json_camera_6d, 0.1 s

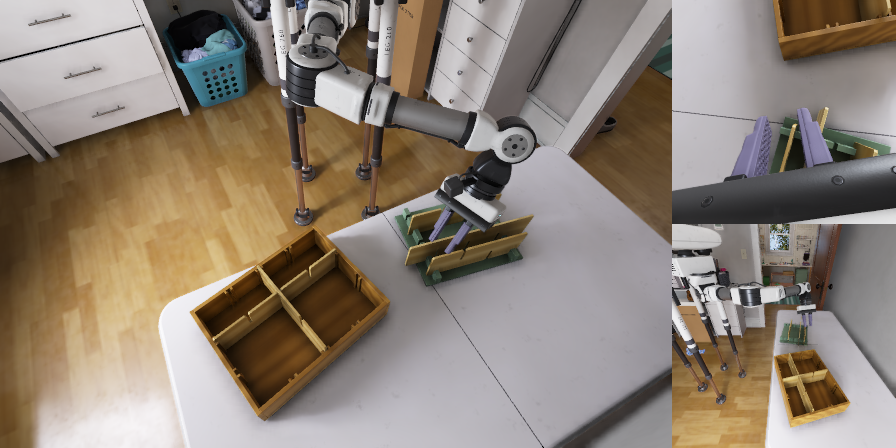R 210 33 738, -35 77 54, -69 -60 41, 28. Base. Camera 1545, -1 -55 -83
{"arm": {"position": [0.210, 0.033, 0.738], "rotation": [-0.632, 0.231, -0.740, -0.692, -0.597, 0.405], "gripper": 0.028}, "base": [0.000, 0.000, 0.000]}

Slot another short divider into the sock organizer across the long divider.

{"arm": {"position": [0.243, 0.025, 0.747], "rotation": [-0.711, 0.107, -0.695, -0.556, -0.690, 0.463], "gripper": 0.028}, "base": [0.000, 0.000, 0.000]}
